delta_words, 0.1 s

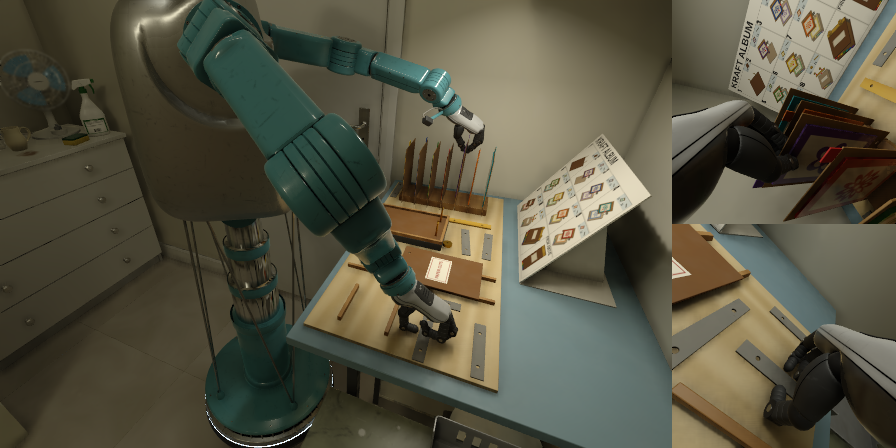R 170 535 448, 0 100 0, 92 0 -40, 13, tips 17 27 106, 17 66 107, 6 44 74. L 396 338 997, 19 91 38, -91 2 41, 0, tips 16 -41 123, 21 -53 125, 7 -54 124. Base. Camera 540, 0 52 85, 100 1 0

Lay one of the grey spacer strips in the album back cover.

R near 1 close 2t501502500i500498500m500500500 L right 0 tipaway 0t505463478i498525486m498513493
